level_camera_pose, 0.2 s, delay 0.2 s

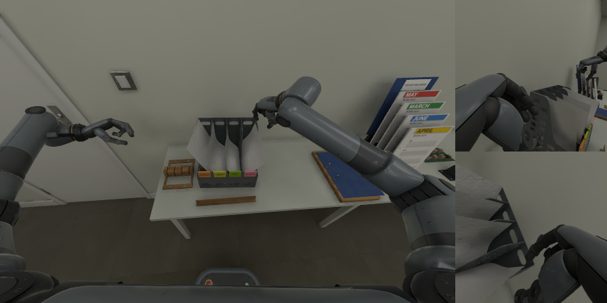R 148 377 508, 11 96 24, -59 -13 80, 28, tips 17 16 123, 26 77 125, 6 44 75, -13 40 67. L -401 412 444, 80 57 -17, -44 39 -81, 22, tips 16 -27 123, 25 -66 124, 6 -66 125, -13 -40 66. Base. Head 1 48. Camera 742, 0 74 67, 100 0 0
R537594377511596524441487580028t500500500i500500500m500500500r500500500 L400603361580557483456539419022t500500500i500500500m500500500r500500500 B500500500 E500500

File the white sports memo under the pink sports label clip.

R554587359511596524442486580028i500499500r500500499 L400603361580557484456539419022
